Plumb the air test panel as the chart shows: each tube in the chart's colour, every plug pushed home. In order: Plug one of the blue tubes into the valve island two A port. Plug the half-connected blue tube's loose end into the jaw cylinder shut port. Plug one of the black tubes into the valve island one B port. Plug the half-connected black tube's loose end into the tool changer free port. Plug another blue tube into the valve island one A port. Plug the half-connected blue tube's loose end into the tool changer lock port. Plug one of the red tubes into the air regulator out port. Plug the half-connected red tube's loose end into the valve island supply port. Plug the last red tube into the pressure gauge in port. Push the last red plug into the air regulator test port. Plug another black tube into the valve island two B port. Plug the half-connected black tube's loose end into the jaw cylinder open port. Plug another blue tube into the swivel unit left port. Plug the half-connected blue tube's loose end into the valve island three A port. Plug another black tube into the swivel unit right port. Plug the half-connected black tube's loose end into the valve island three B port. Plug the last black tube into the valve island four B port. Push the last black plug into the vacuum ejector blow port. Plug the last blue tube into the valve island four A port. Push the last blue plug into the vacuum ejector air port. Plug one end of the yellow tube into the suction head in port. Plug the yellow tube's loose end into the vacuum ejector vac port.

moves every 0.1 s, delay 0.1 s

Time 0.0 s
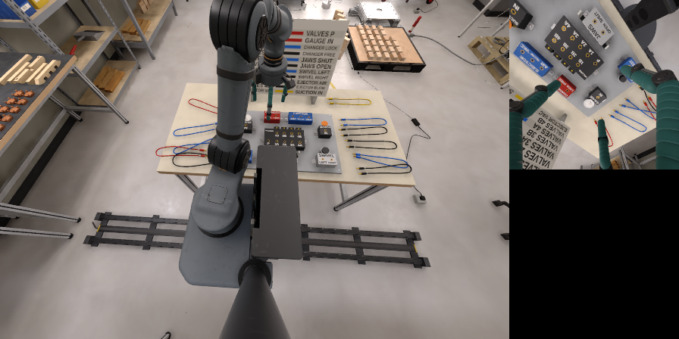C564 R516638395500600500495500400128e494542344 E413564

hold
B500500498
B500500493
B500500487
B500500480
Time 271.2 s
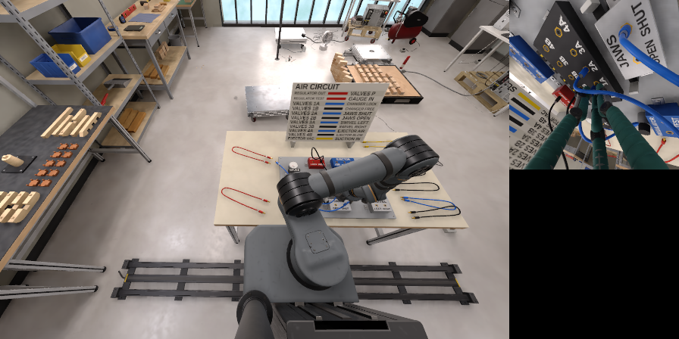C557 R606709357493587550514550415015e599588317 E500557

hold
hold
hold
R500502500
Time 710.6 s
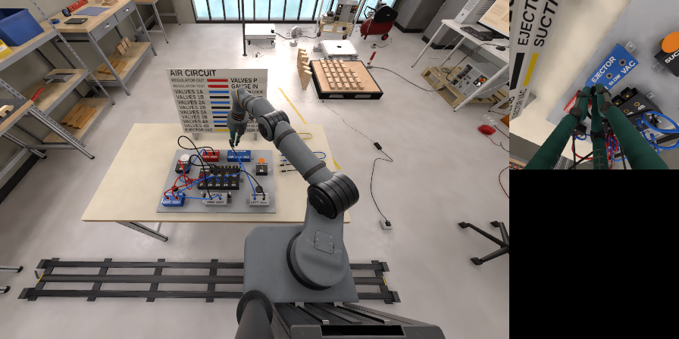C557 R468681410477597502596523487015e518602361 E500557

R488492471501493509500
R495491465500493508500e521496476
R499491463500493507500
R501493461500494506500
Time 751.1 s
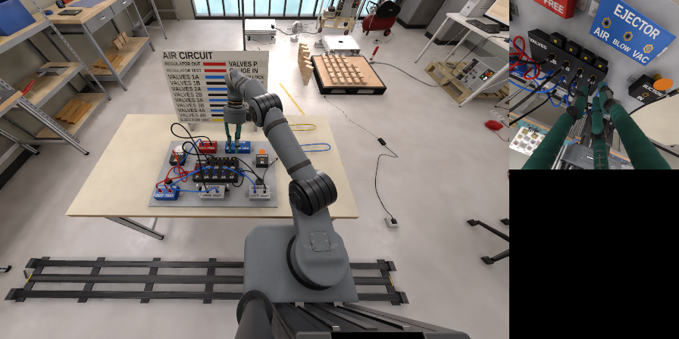C557 R475660384492590457533543584024e509587364 E500557

R500487500e501489501
R501483500e500483501
R500479500e499480500
R500475500e499478500
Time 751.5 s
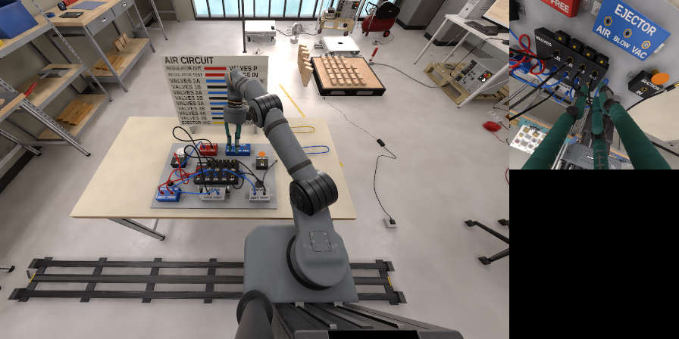C557 R475659384492590457533543584024e510588364 E500557

R500478500e500479500
R500479500e500479501
R500478500e499478501
R500477500e500478500
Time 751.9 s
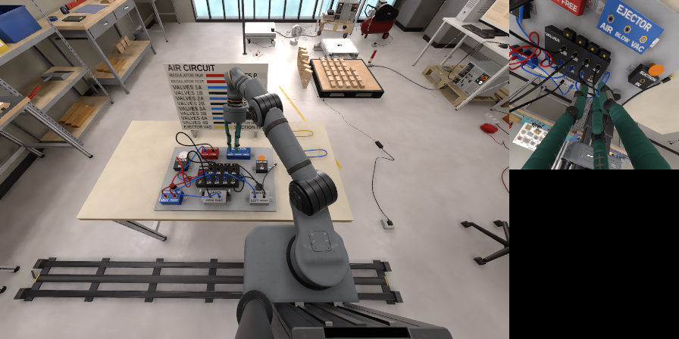C557 R475659384492590457533543584024e509589364 E500557

R500480499e500480500
R500482500e500482500
R500482500e500482501
R500480500e500480501
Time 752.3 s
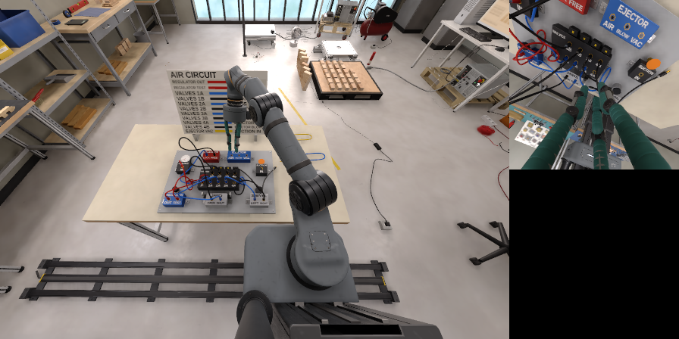C557 R475658384492590458533543584024e510588364 E500557

R500479500e499478501
R500479500e499479500
R500482500e500482500
R500482500e500483500
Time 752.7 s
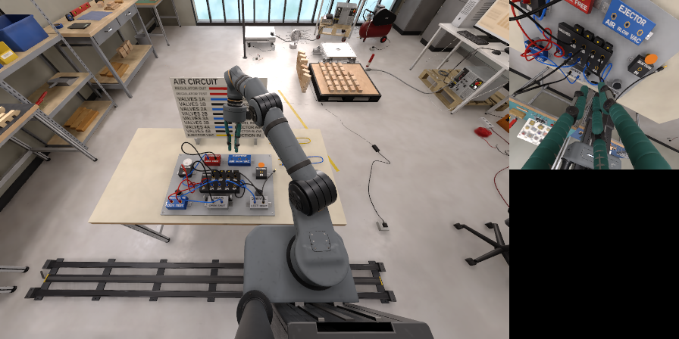C557 R475658384492590458533543584024e509588364 E500557

R500483500e500483501
R500481500e500481501
R500480500e500479501
R500478500e500478500
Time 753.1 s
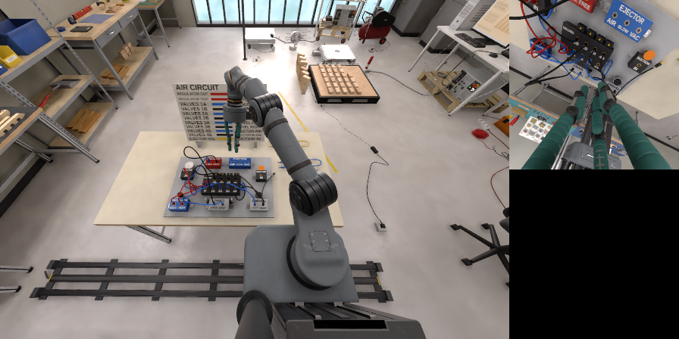C557 R475659384492590457533543584024e510588364 E500557

R500480500e500479500
R500482500e500481501
R500486500e500483501
R500492500e500489501
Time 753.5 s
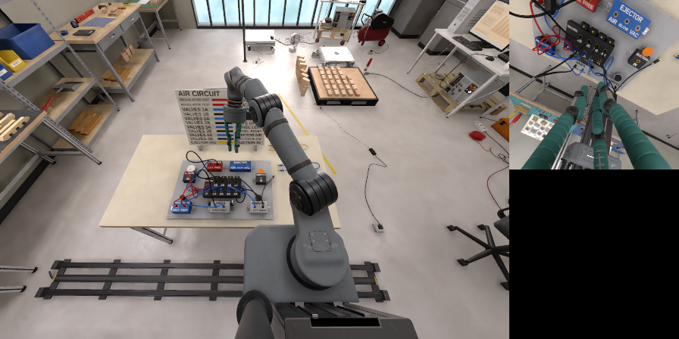C557 R475659384492590457533543584024e510589364 E500557

R500497500
hold
hold
hold
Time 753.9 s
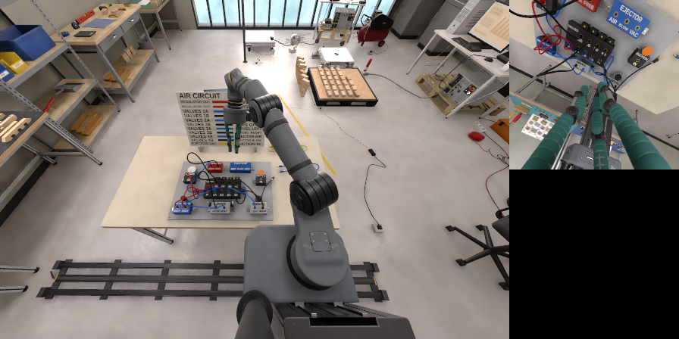C557 R475660384492590457533543584024e510588364 E500557

hold
R500500500500499501500
R498501500500498502500
R497501500501497504500
R495501500502497505500e504492497
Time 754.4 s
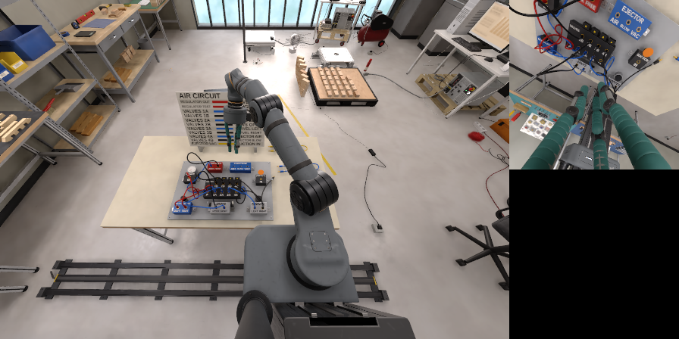C557 R475661384490590458530543585024e510588364 E500557

R493502501503496507500e505490496
R490502501504495509500e506489495
R488503501505495511500e509487494
R486502502506496512500
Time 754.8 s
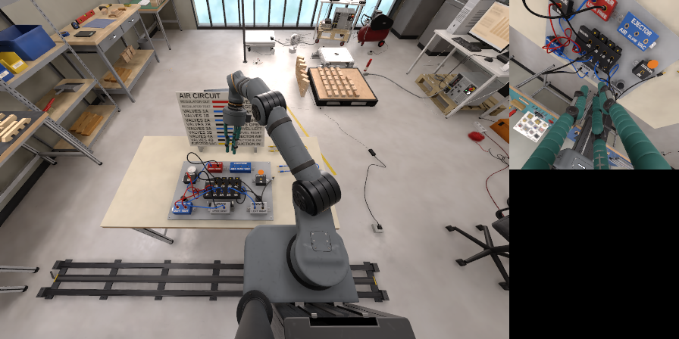C557 R471662384483591461520542589024e512585363 E500557

R484501502508497513500
R482499503509498514500e514483489
R482498504510500515500e515480488
R483497506511503514500
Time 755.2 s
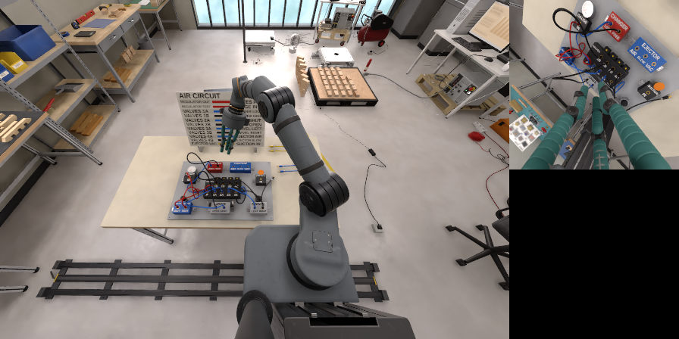C557 R464662385467590470508534594024e516579359 E500557

R486496508512505513500
R490495510513507512500e517481484
R497495513513510510500e517479483
R505496515514512507500
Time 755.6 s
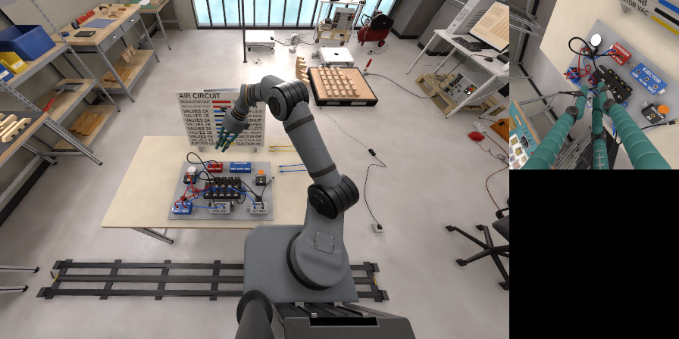C557 R458661389448585493513516598024e525569351 E500557

R515498516514514504500
R526499515514515501500
R537500514513516498500e518481479
R546502511512517494500
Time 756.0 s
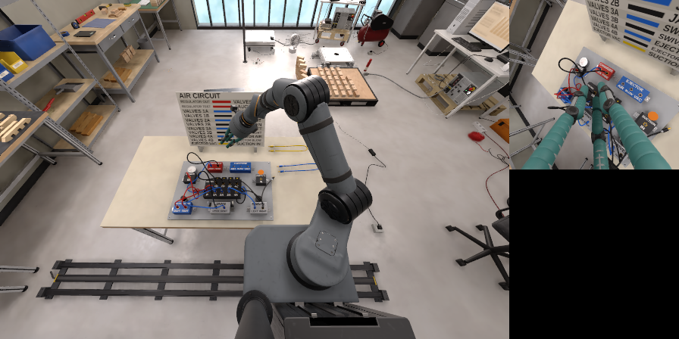C557 R468660396447582522534497594024e533562342 E500557

R554505508511517491500
R561505503510516488500
R568505497509515486500
R569504493507514486500e513487482
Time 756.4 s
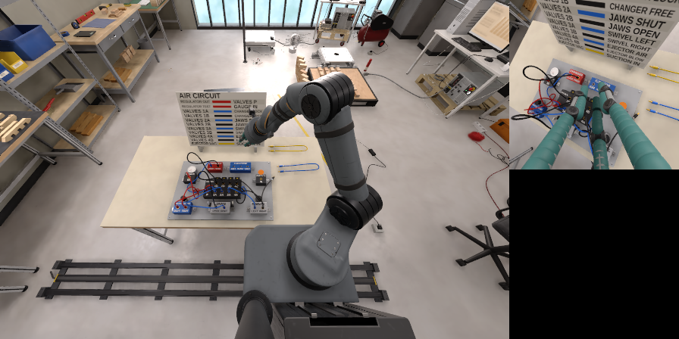C557 R491661398465583543552478583024e539558335 E500557

R568504489505513485500e513489482
R565503485504512484500e509492484
R560501483503510485500e507491486
R553499483502508486500e506494489
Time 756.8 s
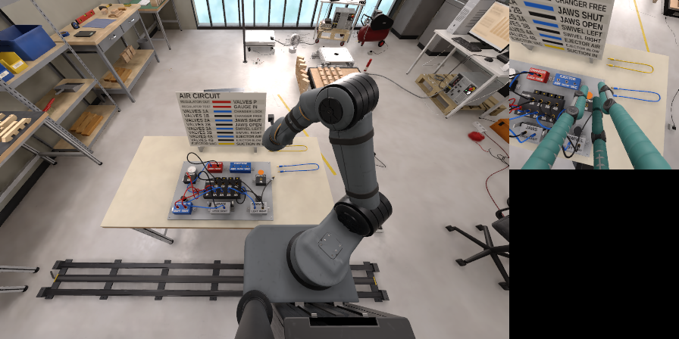C557 R520663393492584554559460570024e546554326 E500557

R544499485501507488500
R534498488501506490500
R524499491500504493500
R513500495500502496500
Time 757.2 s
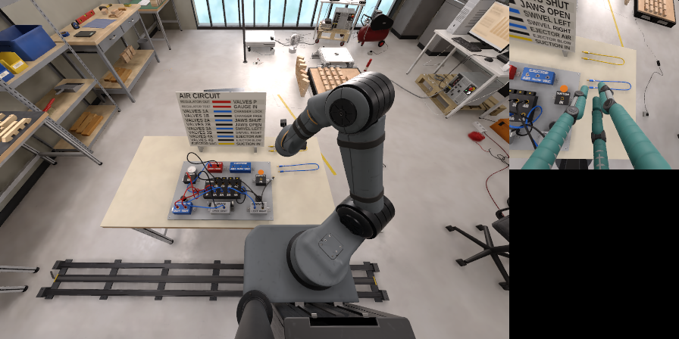C557 R539661386511582556558449563024e549550321 E500557

R504500499500501498500
hold
hold
R499501500
